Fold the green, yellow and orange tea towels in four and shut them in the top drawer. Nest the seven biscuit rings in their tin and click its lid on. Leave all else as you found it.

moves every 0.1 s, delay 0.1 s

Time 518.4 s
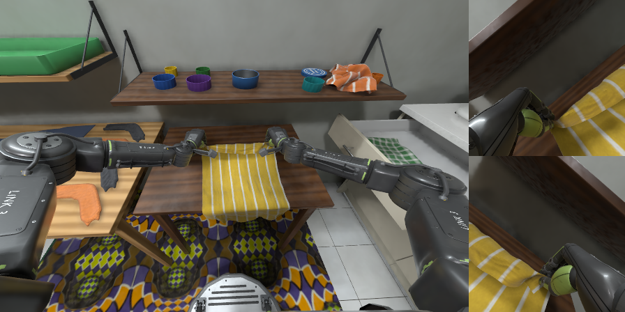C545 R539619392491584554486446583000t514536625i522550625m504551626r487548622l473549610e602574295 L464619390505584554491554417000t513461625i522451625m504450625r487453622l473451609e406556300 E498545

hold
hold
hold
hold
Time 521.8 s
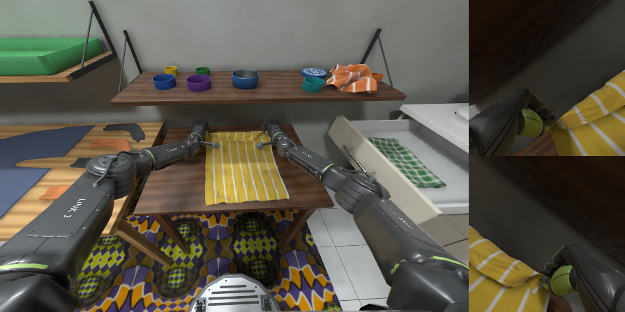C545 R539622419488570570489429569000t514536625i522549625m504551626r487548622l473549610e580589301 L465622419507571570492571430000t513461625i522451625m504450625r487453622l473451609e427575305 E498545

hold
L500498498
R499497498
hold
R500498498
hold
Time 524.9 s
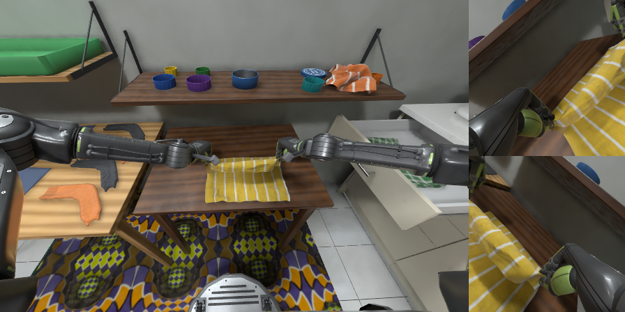C545 R547619364492598520464479591000t514536625i522550625m504551626r487548622l473549610e615551286 L473619359505598521477521405000t513461625i522451625m504450625r487453622l473451609e402541297 E498545

R502519480492498497500 L503520480492501502500
R502519481493498497500 L503519481492501502500
R502516483494498498500 L502516483494501501500
R501513486495498498500 L501513486495501501500
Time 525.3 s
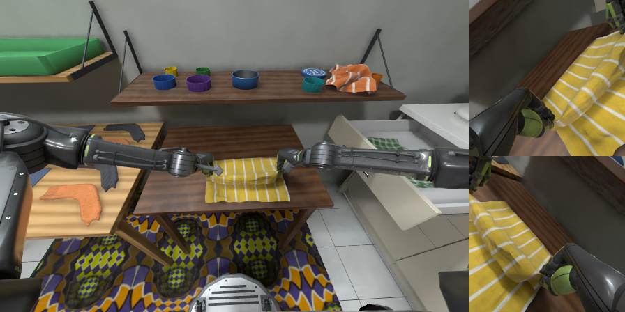C545 R548627355496600509461490591000t514537625i522550625m504551626r487548622l473549610e615551286 L474627351502600509475510404000t513460625i522451625m504450625r487453622l473451609e403544298 E498545

R500509490496499498500 L501510490496501501500
R499505494 L501505494
hold
R500499499
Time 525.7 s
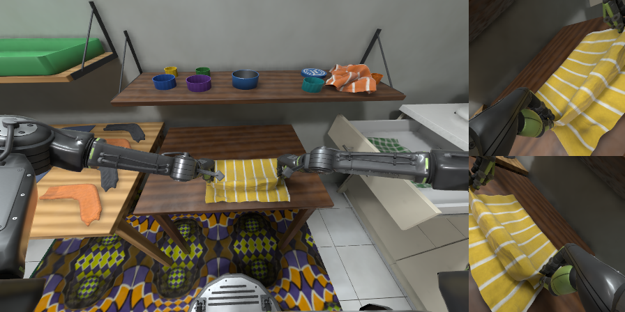C545 R548631352498600504459495591000t514537625i522550625m504551627r487548622l473549610e615552286 L475631347501600505474505404000t513460625i522451625m504450625r487453622l473451609e404546299 E498545

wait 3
L499499500
R500499500
hold
hold
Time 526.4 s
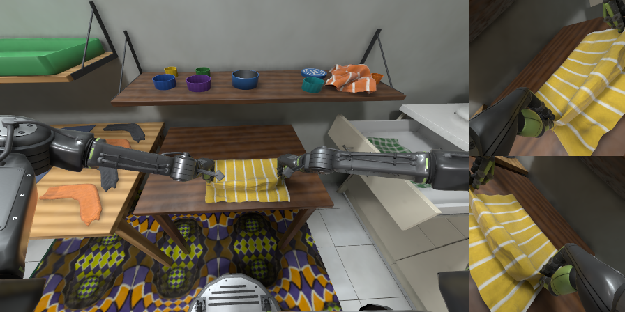C545 R548631352498600504459495591000t514537625i522550625m504551627r487548622l473549610e615552286 L475631347501600505474505404000t513460625i522451625m504450625r487453622l473451609e404546299 E498545

R499499499
hold
R499501496499500500500 L499501498499500500500
R499505490498500499500 L499505494497500501500
R499509488497500498500 L500509493496500501500e500508501
R500511491 L500511494e500513501
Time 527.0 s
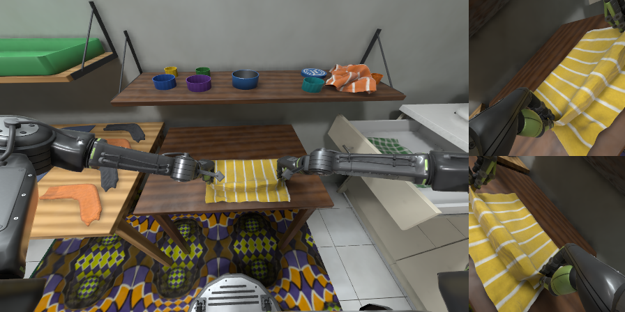C545 R548633350499600502459497591000t514537625i522550625m504551627r487548622l473549610e615552286 L475633346501600502474502404000t513460625i522451625m504450625r487453622l473451609e405546299 E498545

R499513495498500499500 L499513497499500500500e500513501
R499514498499500500500 L499515499
R499511500 L499512500
R500505500
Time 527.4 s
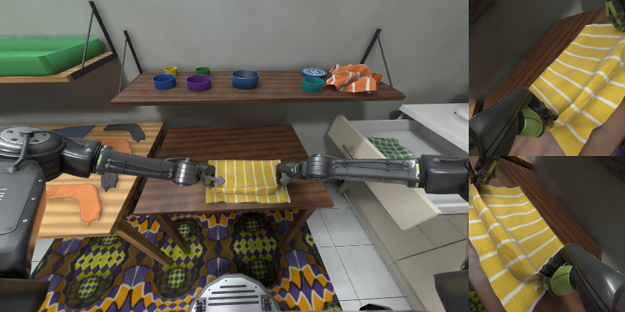C545 R548639348500600500459500591000t514537625i522550625m504551627r487548622l473549610e614555287 L475639345500600500474500403000t513460625i522451625m504450625r487453622l473451609e405552300 E498545

L500501499
hold
hold
Rt504530486i497484493m500492495r500502500l499503500 Lt505470486i497515493m500506497r500497500l499498501
Rt502510495i499504500m499507499r499511501l497511501 Lt503491495i499497500m500492500r500489501l497488502
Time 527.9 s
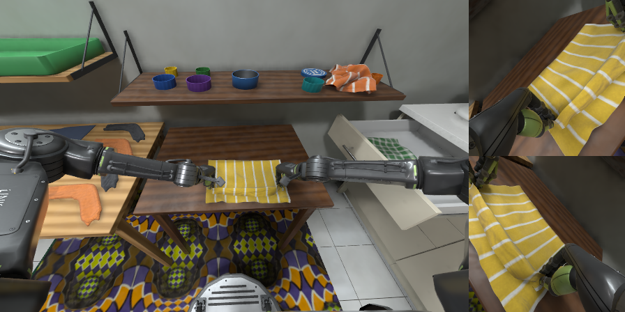C545 R548640348500600500459500591000t514537625i522550625m504551627r487548622l473549610e614556287 L475640346501600500474500403000t513460625i522451625m504450625r487453622l473451609e405553300 E498545

Rt501487500i499522501m500518500r499530502l498524501 Lt502516500i500476502m500479501r499475501l498476501
Rt501477500i500526501m500522500r500531501l500525500 Lt502526500i500472501m500476501r500475501l500475500
Rt500475501i499523499m501516499r501519499 Lt501528501i499479499m500483500r501484499
Rt500487500i499513498m500512499r501506498l501510499 Lt500514500i499489498m500489500r501491499l501491499
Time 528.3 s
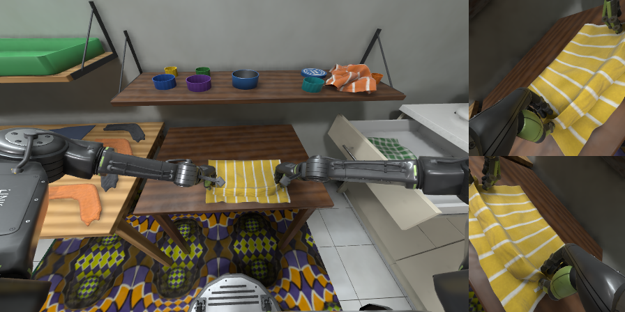C545 R548640348500600500459500591014t515533624i521561627m504563626r486568624l470566611e614556287 L475640346500600500474500403014t515465624i522437627m504436625r486435623l470433611e405553300 E498545

Rl501506499 Li499496499r500494499l502494499
Rr500500499 Lm500497500
Lr500498500
hold
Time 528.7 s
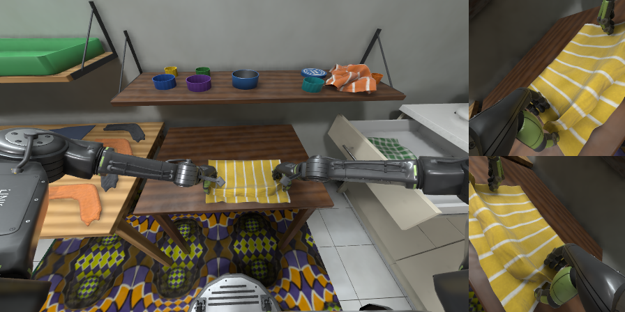C545 R548640348500600500459500591050t515514624i521579625m504579625r487580622l472581609e614556287 L475640346500600500474500403050t515486624i521421626m504421625r487420622l473418610e405553300 E498545

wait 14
R500485499501500500500 L499486499
R501472499502500500500e505485493 L498472499501500500500e498492497
R502465499502500501500e507482491 L497465499502500500500e493478494
R502466498502500501500e507484490 L497466498502500499500e495476494
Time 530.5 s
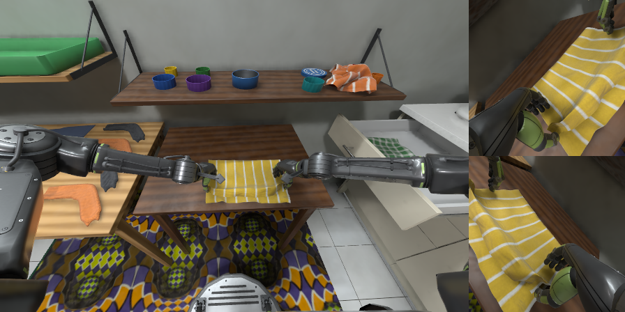C545 R548636348499600501459499591050t515514624i521579625m504580625r487580622l472582609e615553285 L475636345500600501474501404050t515486625i521421626m504421625r487420622l473418610e403550298 E498545

R503465500502501501500 L498465499503500499500e494477493
R503471500 L498471498e494483493
R501480500501500500500 L498480500501500500500e498488496
hold
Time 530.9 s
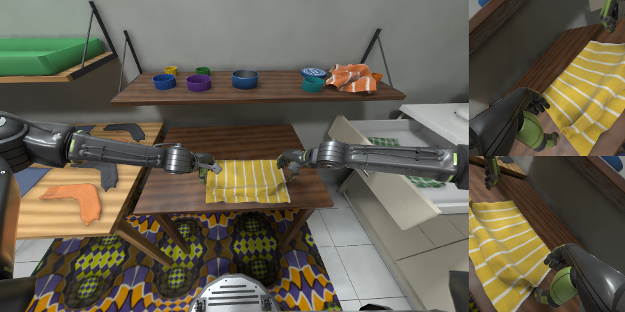C545 R550622348498600504460496592050t515514624i521579625m504580625r487580622l472582609e618546281 L474622345501600504474504404050t515486625i521421626m504421625r487420622l473418610e400540296 E498545

R499499499
hold
L500499499
hold
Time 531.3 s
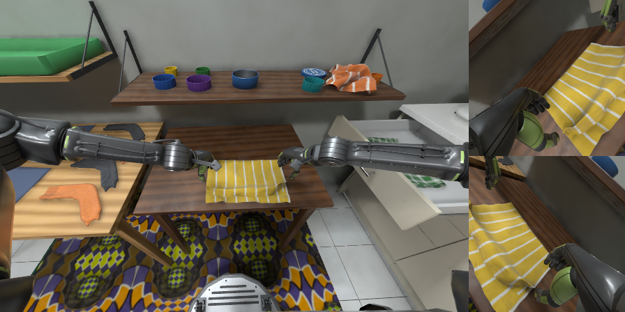C545 R550619348498600505460495591050t515514624i521579625m504580625r487580622l472582609e619546281 L473619345501600504474504404050t515486625i521421626m504421625r487420622l473418610e400539295 E498545

hold
L500499498
hold
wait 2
R497499501502498501500t500499500i500501500m500501500r500501500l500501500 L502499497501497500500t500501500i500499500m500499500r500499500l500499500
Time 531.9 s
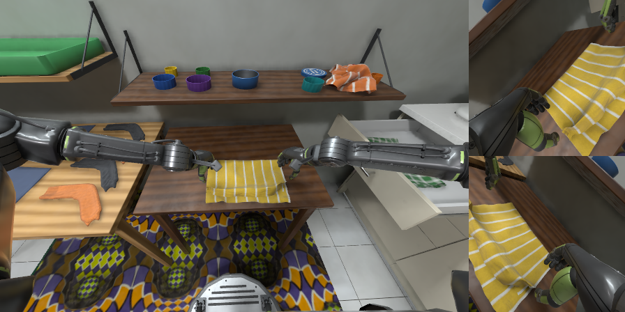C545 R550619348498600505460495591050t515514624i521579625m504580625r487580622l472582609e619546281 L474619345501600504474505404050t515486625i521421626m504421625r487420622l473418610e400539295 E498545

R494499503503496502500 L506499495501494500500
R492499505505494504500 L510499493502491500500
R489498508506493505500 L513499491503489500500
R488499509507492505500 L514499490503487500500
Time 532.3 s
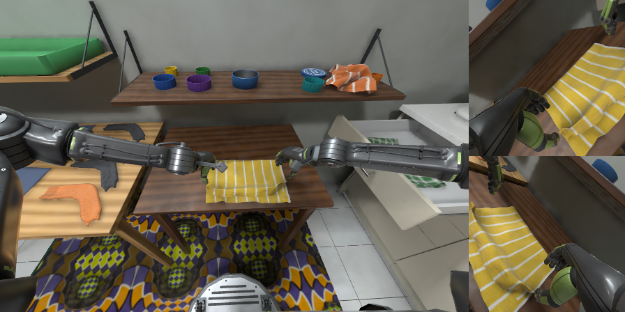C545 R548619350495599509455490589052t515513624i521580625m504580625r487581622l472582609e619547281 L476619344501600506482506402052t515487625i521420626m504420625r487419622l473417610e403540297 E498545

R486499509508491505500 L515499489503486501500
R486499509508491505500 L515499489503485501500
R486499510508491506500 L516499489503485500500e532504514
R486499510508491506500 L516499489503485500500
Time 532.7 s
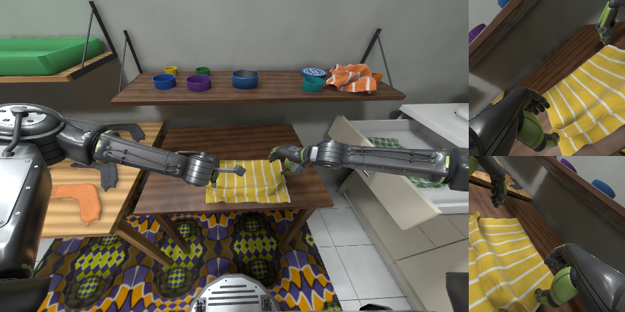C545 R542619355486597518445477581052t515513624i521580625m504580625r487581622l472582609e618550282 L483619340499599511502511401052t515487625i521420626m504420625r487419622l473417610e413543303 E498545

R486499509508491505500 L515499489503486501500
R487500509507491505500 L514500489503487501500
R489499508506492505500 L512499491503488500500
R491499506505494503500 L510499493502490500500
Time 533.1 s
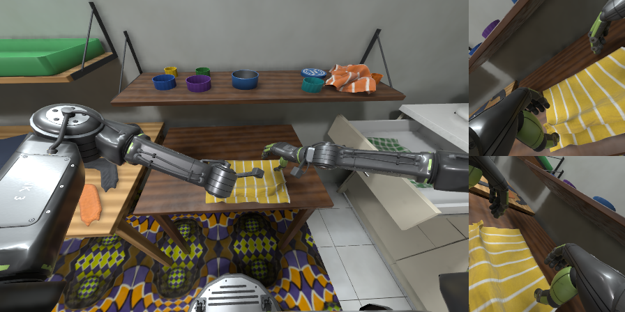C545 R535619360475593526437464569052t515513624i521580625m504580625r487581622l472582609e616553285 L489619335496599515523516404052t515487625i521420626m504420625r487419622l473417610e426546308 E498545

R492499504504496502500 L507499494501493500500
R495499502
R498499500501500501500 L500499498500499500500
hold
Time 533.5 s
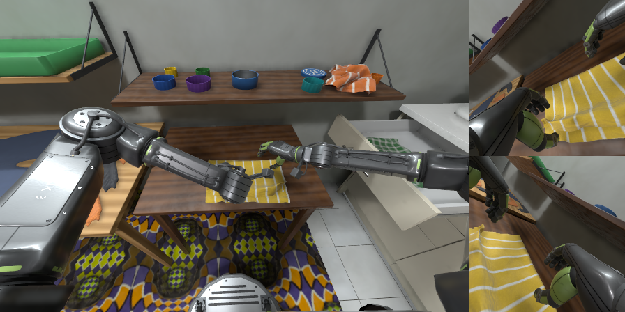C545 R532619362470591529435458563052t515513624i521580625m504580625r487581622l472582609e614555287 L493619333495598516534517407052t515487625i521420626m504420625r487419622l473417610e433548309 E498545

R500499499500500500500
R500499499
hold
hold
